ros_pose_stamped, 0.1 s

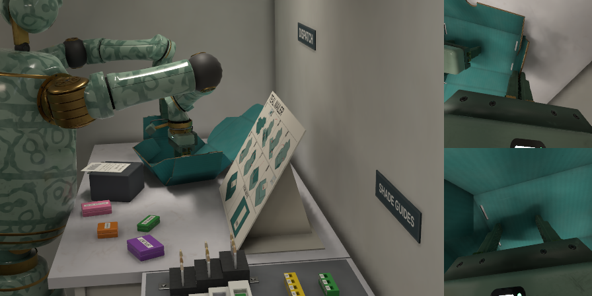R 476 -138 15, 0 0 -100, 38 92 0, 70. L 541 18 139, 0 2 -100, 38 93 2, 3. Base. Camera -696 -1598 610, 65 71 -27, 73 -68 -3
right_pose: {position: {x: 0.4759, y: -0.1377, z: 0.0148}, orientation: {x: 0.196, y: 0.981, z: 0.000, w: 0.002}}
right_gripper: {position: 0.0701}
left_pose: {position: {x: 0.5407, y: 0.0184, z: 0.1393}, orientation: {x: -0.192, y: -0.981, z: -0.009, w: 0.001}}
left_gripper: {position: 0.0028}
base: {forward: 0.0000, left: 0.0000, turn_left: 0.000}

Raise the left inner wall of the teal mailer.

right_pose: {position: {x: 0.4759, y: -0.1390, z: 0.0043}, orientation: {x: 0.196, y: 0.981, z: 0.001, w: 0.001}}
right_gripper: {position: 0.0703}
left_pose: {position: {x: 0.5433, y: 0.0197, z: 0.1479}, orientation: {x: -0.200, y: -0.980, z: -0.004, w: -0.002}}
left_gripper: {position: 0.0354}
